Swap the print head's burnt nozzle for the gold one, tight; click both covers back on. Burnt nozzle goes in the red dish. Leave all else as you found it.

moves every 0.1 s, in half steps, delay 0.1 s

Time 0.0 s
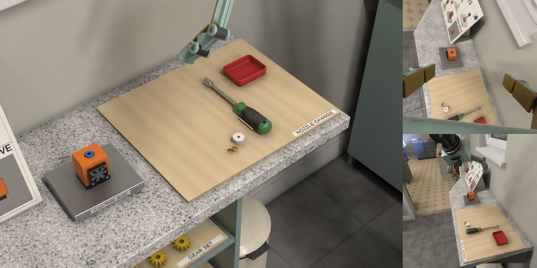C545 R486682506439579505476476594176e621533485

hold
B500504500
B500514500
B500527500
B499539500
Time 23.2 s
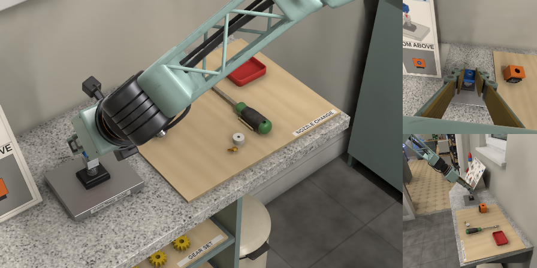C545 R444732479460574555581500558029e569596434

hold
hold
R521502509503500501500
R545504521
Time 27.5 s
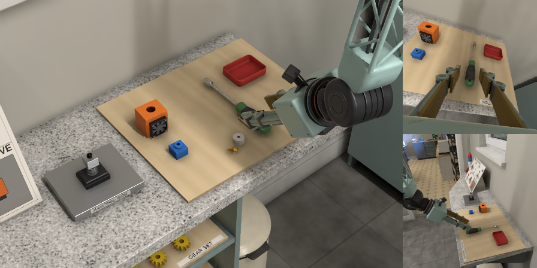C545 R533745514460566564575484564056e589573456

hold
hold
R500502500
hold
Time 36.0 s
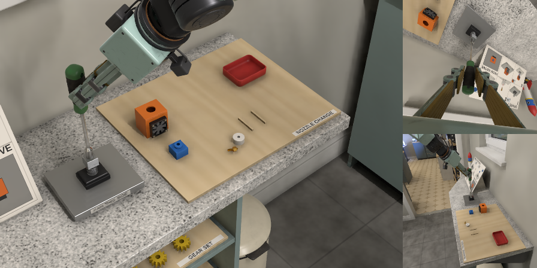C545 R449699477441576527457499410031e595567446

hold
hold
hold
hold
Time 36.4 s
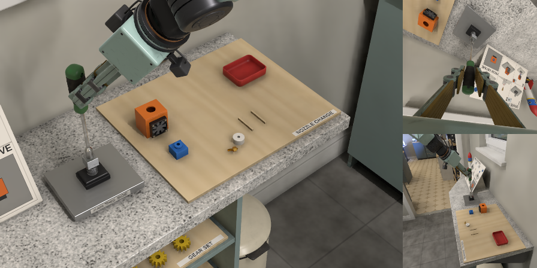C545 R449699477441576527457499410031e595567445

R500504500499492498500
R501504502499484498500
R502504506497482499500
R501506504500482500500
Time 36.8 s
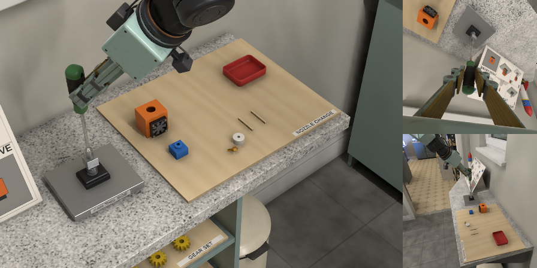C545 R449699477440577523463498407031e595566447

R501506502502482499500
R501506502501484497500
R501506502501482497500
R501506502500482500500
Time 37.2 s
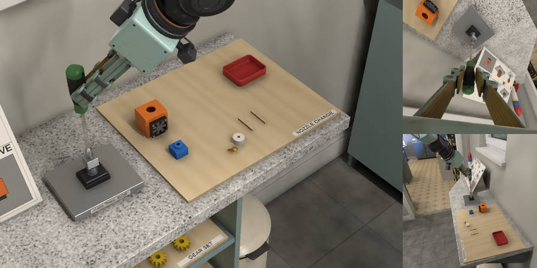C545 R449699478438577516473499404031e597566450

R501506502501482502500
R501506502502484499500
R499504503502484499500
R499506503501482497500
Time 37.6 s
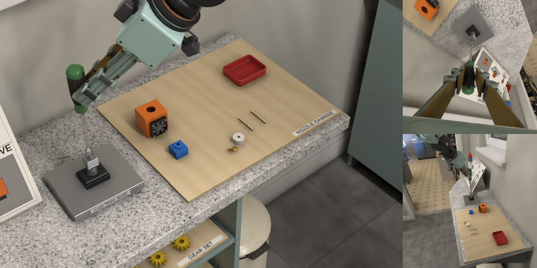C545 R449699479436576510483498401031e598565454

R499504503502480499500
R499504503502478499500
R499504503502480499500
R500504504502476499500
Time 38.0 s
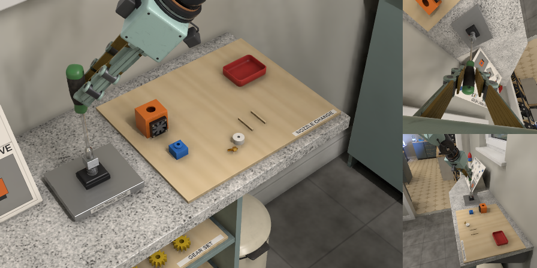C545 R449699480435576501496498400031e598566458

R500504504502468499500
R499504507500462500500
R497504508502462499500
R496504506503464501500
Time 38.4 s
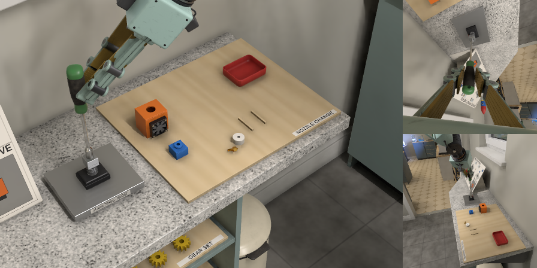C545 R449699481437577486519498402031e597568465

R496502506503468501500
R498502505501474502500
R497502503501480502500
R498502501501488502500
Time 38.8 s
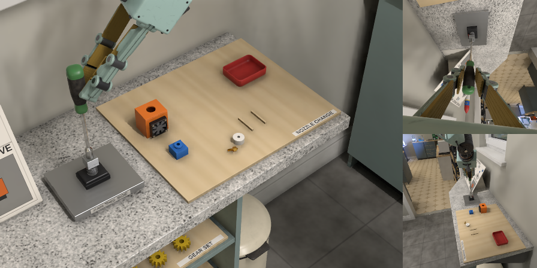C545 R449699482442577472541497409031e594573472

R497502499503496501500
hold
hold
hold
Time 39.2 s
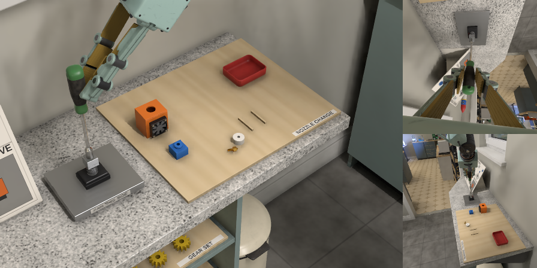C545 R449699482443577471544498410031e593574474

R501496497501506502500
R503488497503512501500
R502472495502510499500
R499456498
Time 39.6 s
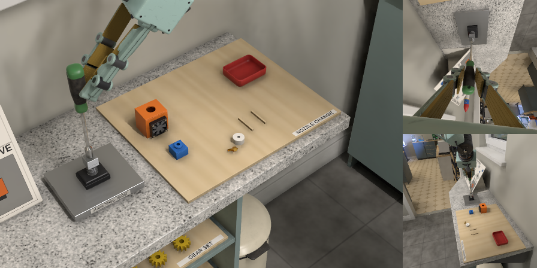C545 R449697482440576474539499408031e595572472

R501438502501498497500
R509426505506496498500
R532454515520490492500
R551500525536482483500
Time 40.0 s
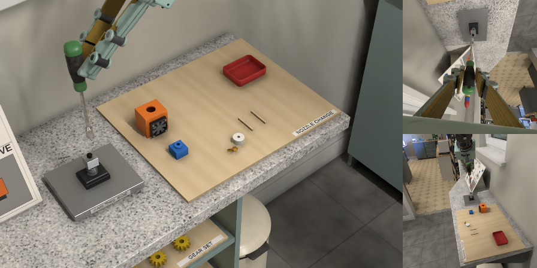C545 R451684483443578476540501408031e599567470

R560532532545476478500
R568542535548476474500
R568548535550476474500
R567550534552474473500
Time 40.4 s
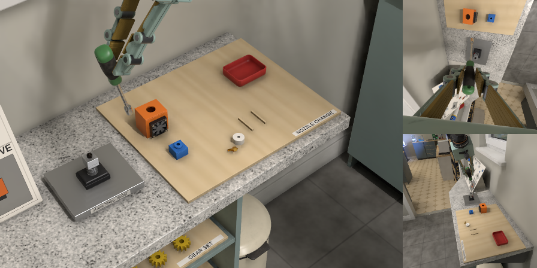C545 R464690490458590494557522421031e602564465

R567548534553474470500
R565548534553474470500
R565550534551472471500
R565550534552470473500
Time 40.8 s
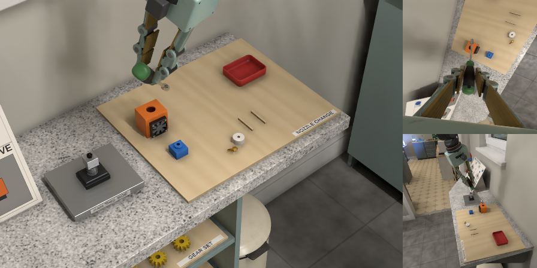C545 R478701497473594521577534446031e601563459

R567550534549468472500
R566552532549468472500
R567552534546466471500
R566554532545464471500
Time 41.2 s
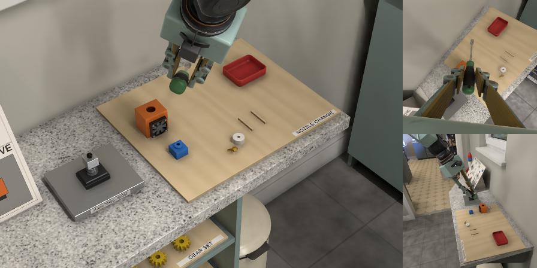C545 R492711505481586547593531479031e599564452

R567556534542462470500
R566556532538460472500
R567556534534460471500
R567558534530458473500
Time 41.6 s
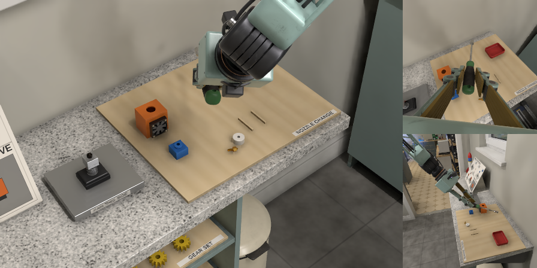C545 R506723512479573565598514516031e595567448

R567562534526458473500
R569562533520460475500
R566564532515464477500
R559570530508466482500
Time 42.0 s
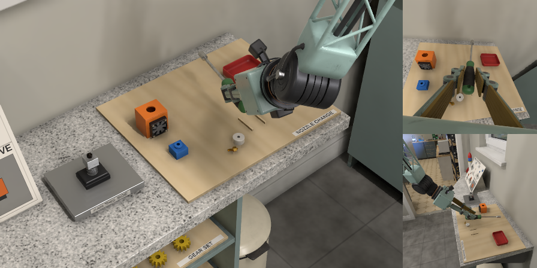C545 R520735519469565570588491547031e591571452

R546572523503476486500
R524564512501490491500
R506552500
R502536499
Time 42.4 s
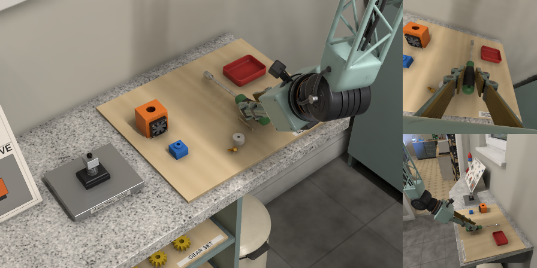C545 R528750523464566566579483559031e586578461

R502520499500500500500
hold
R499504498497498499500
hold
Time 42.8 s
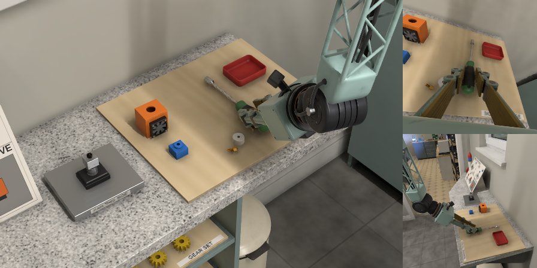C545 R528754523465565567579482559031e582583461

hold
R500500500500500500521
hold
hold
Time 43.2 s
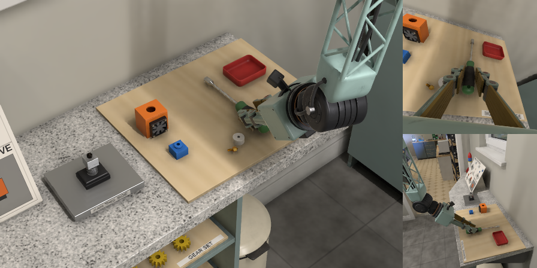C545 R528754522465566567579482559036e582583461

hold
hold
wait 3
R503476497
R503452490499502503465
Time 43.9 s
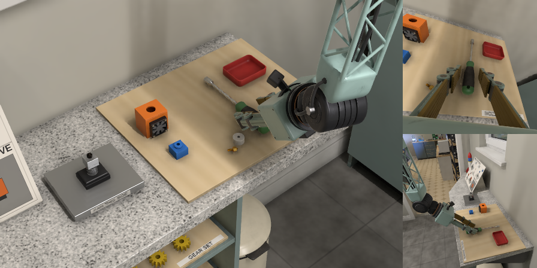C545 R528754522465566567579482559052e582583461

R494440481494514513500
R480448476491530525500
R464466475490544534500
R457482478488552541500
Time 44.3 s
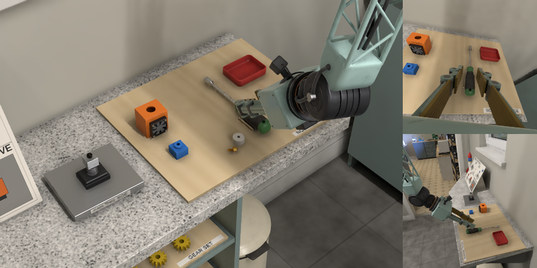C545 R526743519465565568586493551033e588575456

R453496480488554546500
R455496479489552548500
R455494479490550549500
R455494479490550549500
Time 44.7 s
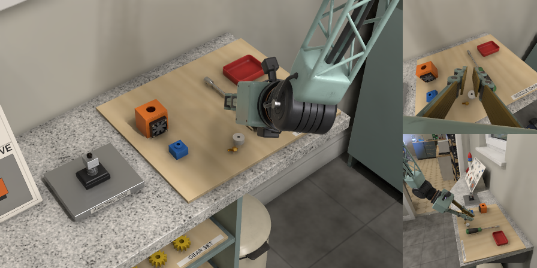C545 R517740515473562574595527513017e583578448

R458496480489550548500
R457494478489550548500
R458494480490550549500
R458494480490550549500
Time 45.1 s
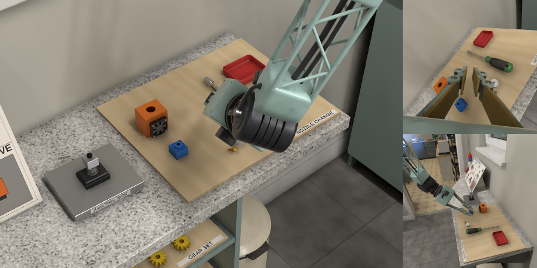C545 R507739510481560578577559474017e578584442

R458496480489550548500
R458496482489550548500
R458496482490548549500
R460494481490548549500
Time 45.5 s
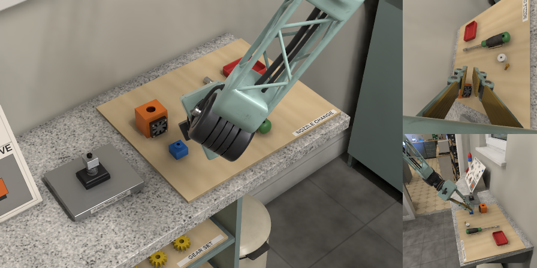C545 R498738506490561578535576445017e574589438

R460496481487550548500
R460496481486550546500
R460494481488550546500
R460494481488552546500
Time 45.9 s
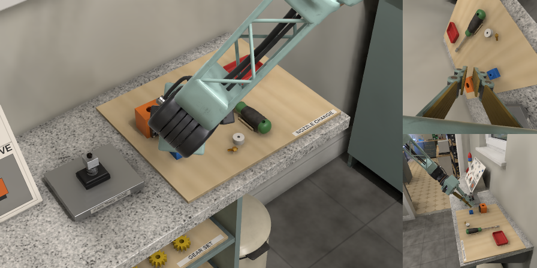C545 R490737502498566575483574435017e571593437

R458498482487552544500
R461498483487552542500
R460496481487552542500
R460496481486552540500
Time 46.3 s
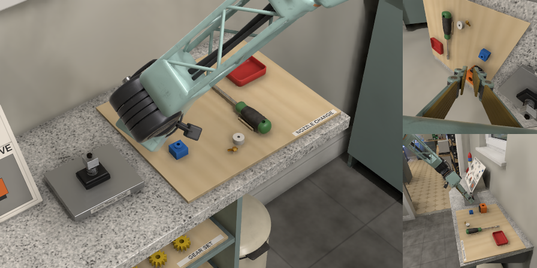C545 R481736498505573568436555446017e567598438

R461496483484554541500
R459496484483556539500
R461494483484556536500
R460496481484554535500
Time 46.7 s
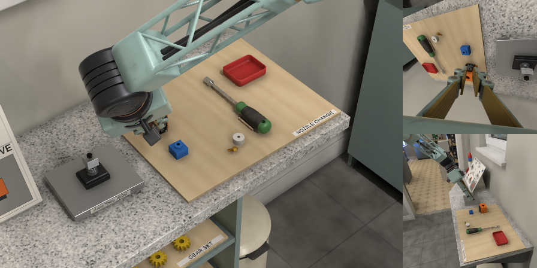C545 R472735493509581557406526477017e565603441

R460496481481556533500
R459496484481558533500
R459498484480558530500
R460496481479558528500
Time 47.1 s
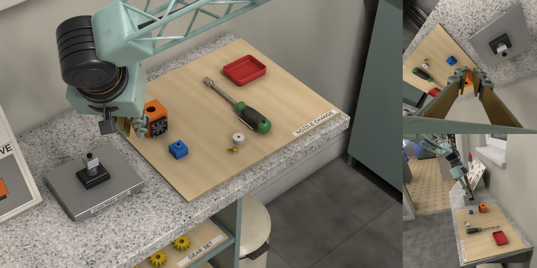C545 R463734489509590543402502518017e562607445

R458496482478558526500
R458496482477558524500
R457498483477560522500
R458498482475560519500
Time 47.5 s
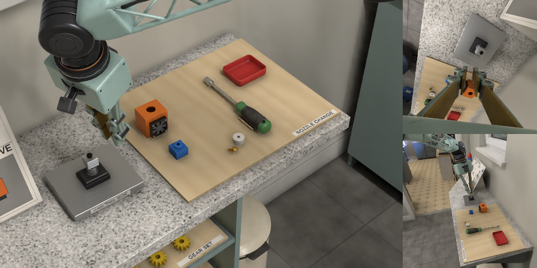C545 R454732485507596525421490560017e560613451

R458496482474556517500
R462498485474552515500
R471510488480538510500
R483520494488524507500
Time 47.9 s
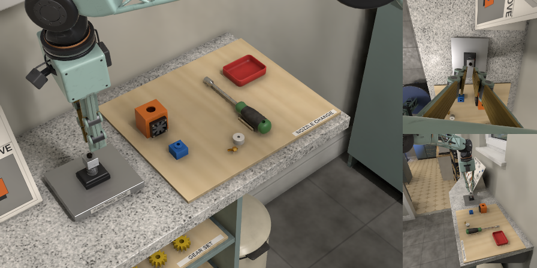C545 R446732480503600506455496589017e557620458

R493518499493510505500
hold
hold
hold
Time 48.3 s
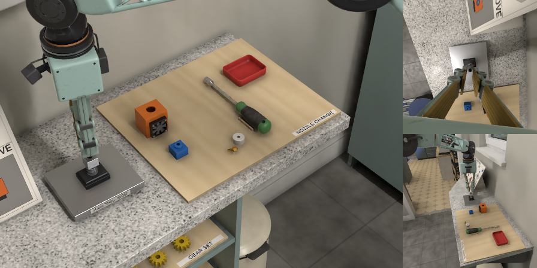C545 R443735480500600501465500594017e556623460

hold
hold
hold
R498512501500504500500
R498522501497508499500
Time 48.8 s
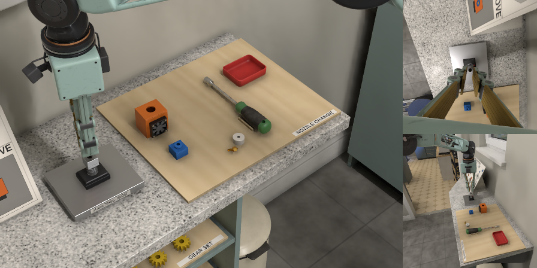C545 R443734480500600500465500594017e557622460

R498526501
R498520501500502500500
hold
R499504498
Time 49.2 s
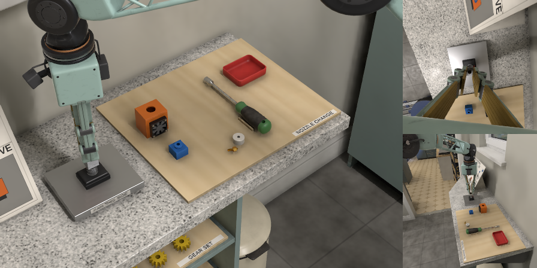C545 R443739480501600499468501595017e555625461

hold
R500500500500500500483
hold
hold
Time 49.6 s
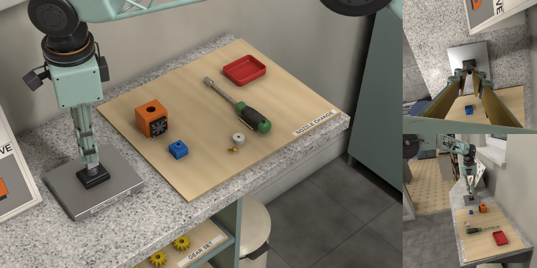C545 R443740480500600500468500595017e555625461

hold
hold
hold
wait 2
R500500500500480500500
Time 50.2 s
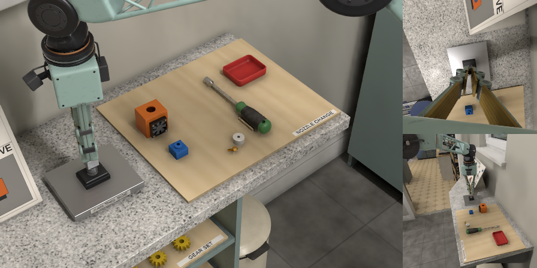C545 R443740480500600500468500595008e555625461

R500500500500458500500
R500500500500440500500
R500500500498430501500
R500500500498426501500
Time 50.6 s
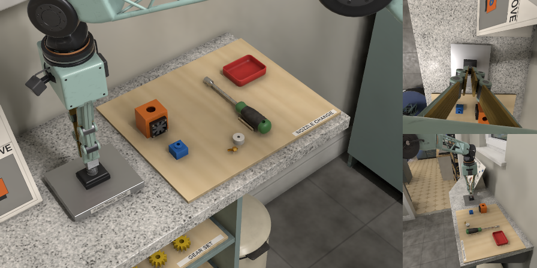C545 R443740480501600500443500582008e555625461

R500500500500424500500
R498500501501424502500
R498500501500426500500
R498500501498426501500
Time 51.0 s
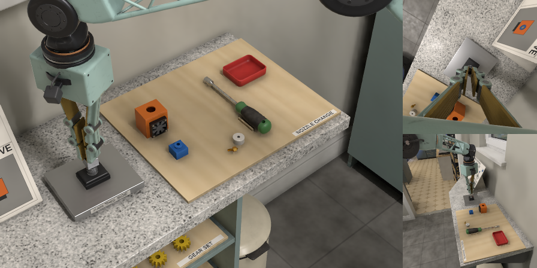C545 R443740479500600500408500538008e555625461

R498500501500426500500
R499500503501424502500
R498500501501424502500
R498500501498426501500
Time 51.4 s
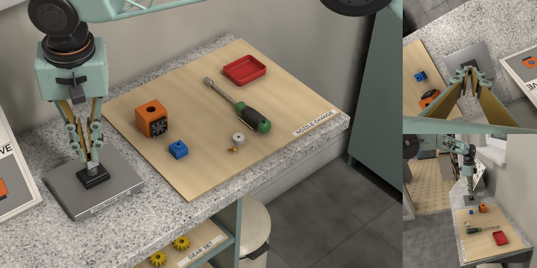C545 R443739479501600500402501482008e555625461

R496500501498426501500
R496500501501424502500
R496500501501424504500
R496500501501426502500
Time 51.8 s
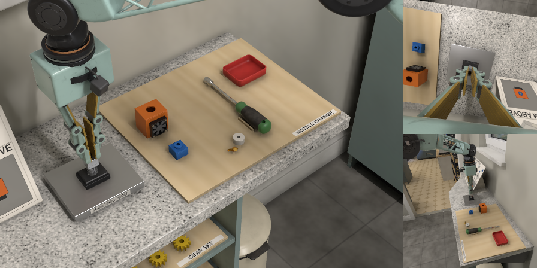C545 R443739480501600499427500431008e555625461

R496500501498426501500
R496500500499424503500
R496500500501424502500
R496500500501426502500
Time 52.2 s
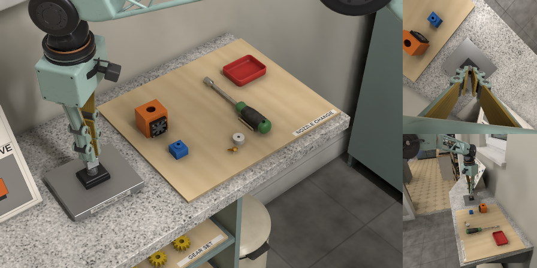C545 R443739480501600499476499403008e555625461

R496500500501426502500
R496500500499426503500
R496500500501424502500
R496500500499424503500
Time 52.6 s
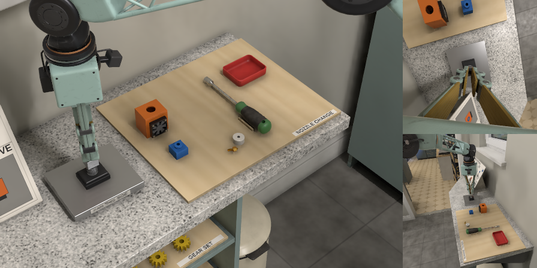C545 R443739480501600500533500405008e555625461

R496500500499424503500
R495500498498426501500
R497500497500426500500
R497502497499424503500
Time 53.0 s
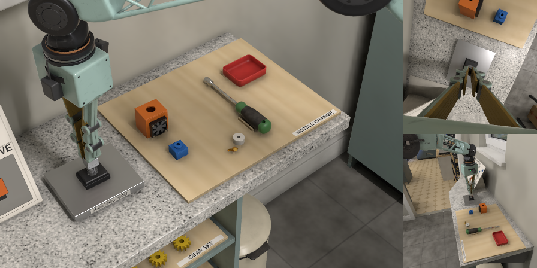C545 R443739480501600500579499438008e555626461

R497502497499424503500
R497502499498426501500
R497502497498426501500
R497502497499424503500
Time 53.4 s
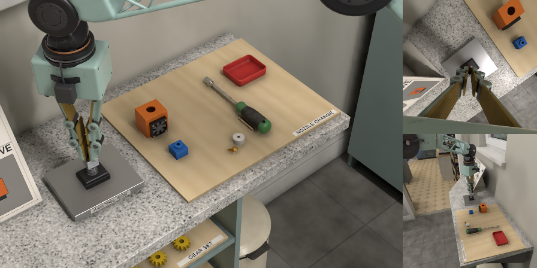C545 R443739480501600500600499491008e555625461

R499502496499424503500
R499502496498426501500
R499502498498426501500
R499502498498426501500
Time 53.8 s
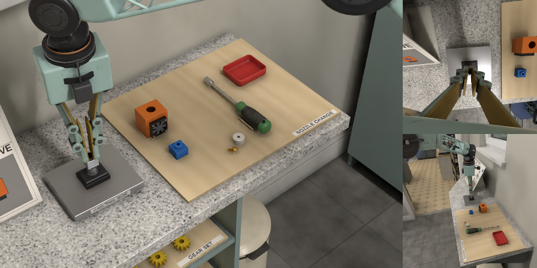C545 R443739480501600500588500547008e555625461

R499502498500428500500
R499502498500440500500
R499502498498458501500
R499502498498478501500
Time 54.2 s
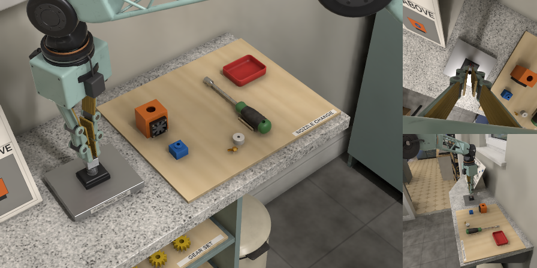C545 R443739480501600500553499585008e555625461

hold
hold
R499502498500500500510
R499502498500500500508
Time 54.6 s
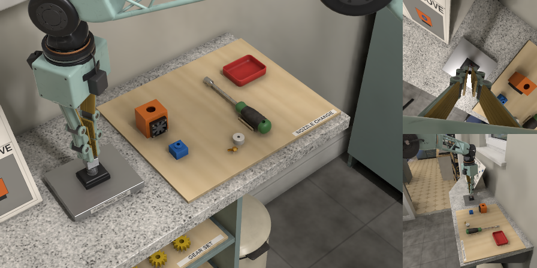C545 R443739480500600500544500590008e555625461

hold
hold
R501498502500504500500
R500500500500522500500
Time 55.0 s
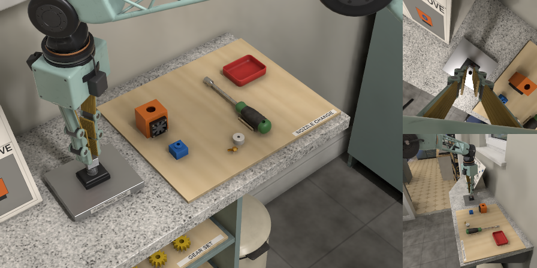C545 R443740480500600500544500590017e555625460

R500500500500542500500
R500500500500560500500
R500500500500570500500
R500500500500574500500
